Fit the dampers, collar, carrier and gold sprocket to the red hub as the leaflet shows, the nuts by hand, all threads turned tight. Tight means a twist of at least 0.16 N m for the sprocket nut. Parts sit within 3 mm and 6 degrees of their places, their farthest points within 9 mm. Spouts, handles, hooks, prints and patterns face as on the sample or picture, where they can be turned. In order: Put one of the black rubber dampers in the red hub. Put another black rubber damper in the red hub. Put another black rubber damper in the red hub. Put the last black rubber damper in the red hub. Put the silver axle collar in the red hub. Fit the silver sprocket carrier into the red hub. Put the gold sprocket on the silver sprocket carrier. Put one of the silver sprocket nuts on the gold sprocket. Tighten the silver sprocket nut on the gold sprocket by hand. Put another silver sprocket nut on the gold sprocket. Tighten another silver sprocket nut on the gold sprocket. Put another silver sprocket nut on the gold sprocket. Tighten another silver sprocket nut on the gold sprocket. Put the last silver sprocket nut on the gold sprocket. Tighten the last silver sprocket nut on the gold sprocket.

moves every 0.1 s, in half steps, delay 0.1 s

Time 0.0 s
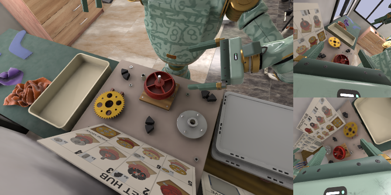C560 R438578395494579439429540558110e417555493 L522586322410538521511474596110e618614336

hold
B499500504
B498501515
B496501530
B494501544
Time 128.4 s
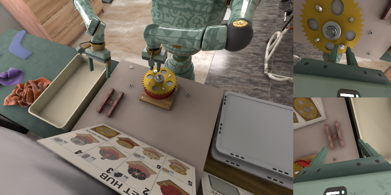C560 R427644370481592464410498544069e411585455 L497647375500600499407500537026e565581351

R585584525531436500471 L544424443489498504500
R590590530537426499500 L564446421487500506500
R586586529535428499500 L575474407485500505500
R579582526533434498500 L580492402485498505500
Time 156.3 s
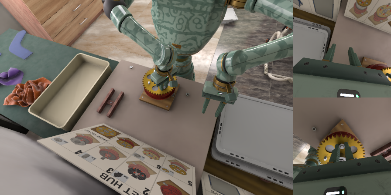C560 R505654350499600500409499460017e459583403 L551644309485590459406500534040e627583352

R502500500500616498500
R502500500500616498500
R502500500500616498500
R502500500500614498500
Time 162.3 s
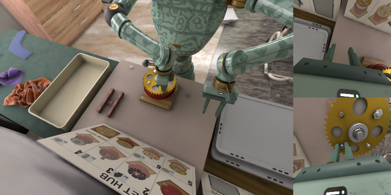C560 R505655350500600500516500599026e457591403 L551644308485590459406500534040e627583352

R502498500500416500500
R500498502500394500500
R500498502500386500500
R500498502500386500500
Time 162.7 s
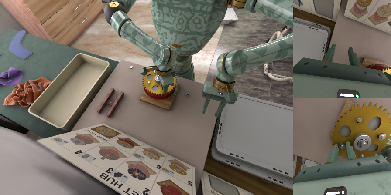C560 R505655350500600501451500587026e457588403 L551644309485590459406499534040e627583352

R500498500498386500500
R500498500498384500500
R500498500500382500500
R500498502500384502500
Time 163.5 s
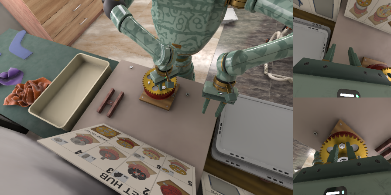C560 R505654350499600500429500429026e459582403 L551644309485590459406500534040e627583352

R500498500500386500500
R500498500500386500500
R500500502500384500500
R500500502498384500500
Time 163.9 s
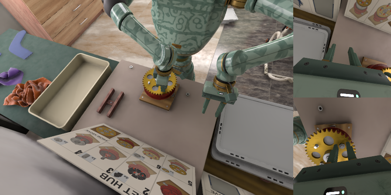C560 R505654350499600500497500400026e460580403 L551644309485590459406500534040e627583352

R500498500498384500500
R500498500500388500500
R500500500500404500500
R500500502500426500500
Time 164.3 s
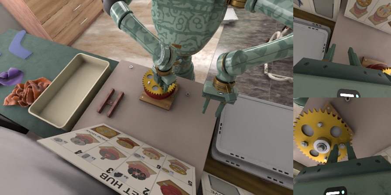C560 R505654350500600499570499429026e460578403 L551644309485590459406499534040e627583352

R500498502500460502500
R500498502500486502500
hold
hold
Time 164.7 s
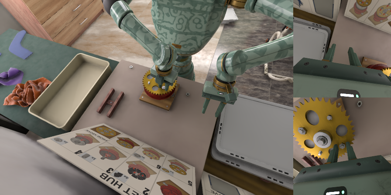C560 R505654350500600499582500443026e460578403 L551644309485590459406499534040e627583352

R500498500500530500475
R500498500500562500500
R500498502500588498500
R500498502500606498500e494514499
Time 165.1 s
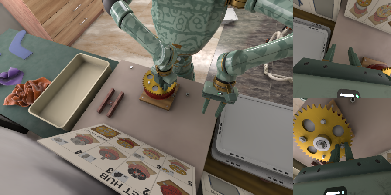C560 R504654350500600500553500415017e460578403 L551644309485590459406499534040e627583352

R500500502500614500500
R500500500500616500500
R502500500500614500500
R502500500500614500500
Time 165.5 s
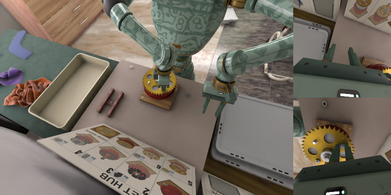C560 R504654350499600500471500404017e459581403 L551644309485590459406499534040e627583352

R500500500500602498500
R500500500500588498500
R500500500500572500500
R500500500500560500500
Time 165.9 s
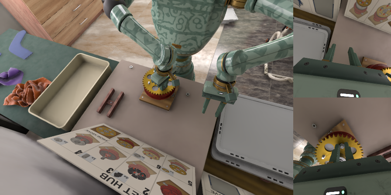C560 R505654350499600500415500447017e459582403 L551644309485590459406500534040e627583352

R500500500500554500500
R500500500500554500500
R500500500500554498500
R500500500500554498500
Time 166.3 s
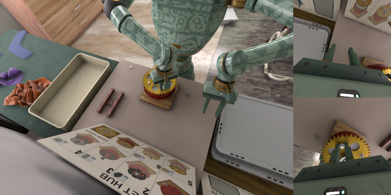C560 R505654350500600500402500481017e458583403 L551644309485590459406499534040e627583352

R500500500500554500500
R500500500500554500500
R500500500500554498500
R500500500500552498500
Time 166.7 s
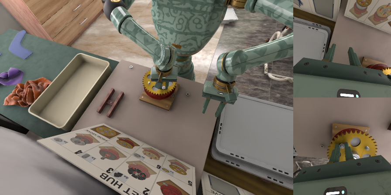C560 R505654350500600501403500524017e458584403 L551644309485590459406499534040e627583352

R500500500500542500500
R500500500500482500500
hold
hold
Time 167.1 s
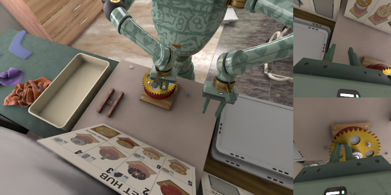C560 R505654350500600501403500522017e458584403 L551644309485590459406499534040e627583352

hold
hold
R500500502498506502500
R500500500498514502500
hold
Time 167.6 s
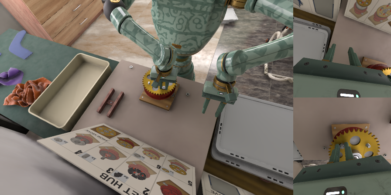C560 R505654350500600500404500527017e458584403 L551644309485590459406500534040e627583352

R500500502500506500500
hold
R500500502500504500500
hold
R500500502500504500510
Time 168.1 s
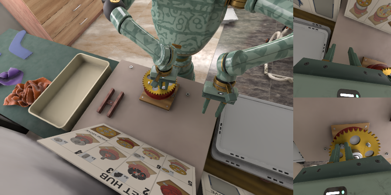C560 R505654350500600500404500528017e458584403 L551644309485590459406499534040e627583352

hold
hold
hold
R500494500 L500496502
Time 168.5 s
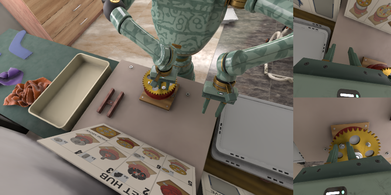C560 R505655350500600500404500529027e458584403 L551644309485590459406500534040e627583352

R500476500 L500486512502494500500
R495456503498500500514 L497478528504484499490
R472442509493502503500 L492500560511462498500
R440438515489506504500 L488532591517438497500
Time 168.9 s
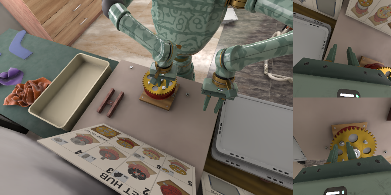C560 R502647351499600497405500530041e455579405 L550643315491592461402499520030e624581351

R408460521487508506500 L484552611525420499500
R387488527486508508500 L481556617528410503500
R380504528484508509500 L481558619527406507500
R380504528482510509500 L480564614526406511500
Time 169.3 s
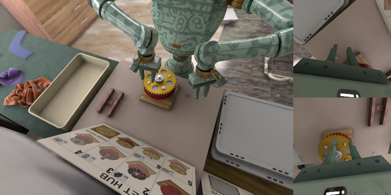C560 R480642356493599486407499536041e437574417 L546654339508597479410499457030e612588347

R380504529482510509500 L481576596524410515500e484578499
R380504529482510509500 L484588572521418518500e500584508
R379506527482510509500 L489586545515434517500
R382504528482510509500 L494574521510452512500
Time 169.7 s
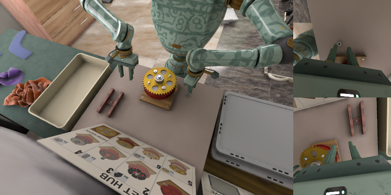C560 R454643362486595473410499543041e421575435 L543672355504600498449500414030e611605348

R386504529484510509500 L498554508505472507500
R395502526486508508500 L500534502501486504500
R412502522489506506500 L500516500
R429502517493504505500
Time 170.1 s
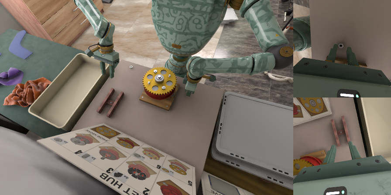C560 R431644367480591464412499548041e413579451 L543680356500600500462500407030e612612350

R451502513495504503500
R468500508 L502500500
R485500505498502502500
hold
